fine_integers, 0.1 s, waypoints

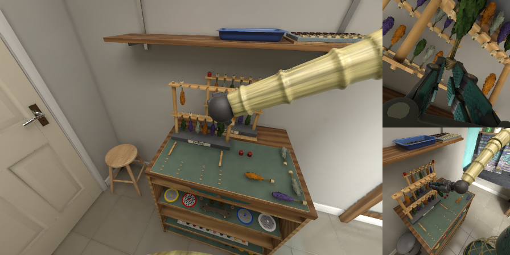R 753 36 334, 92 10 -39, -21 94 -25, 16. Camera 135 19 648, 78 17 -60, 21 -98 0
75321,3623,33357,-3791,19330,-1066,1602

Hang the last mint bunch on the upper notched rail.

76643,7945,36407,-1887,17776,-896,1429
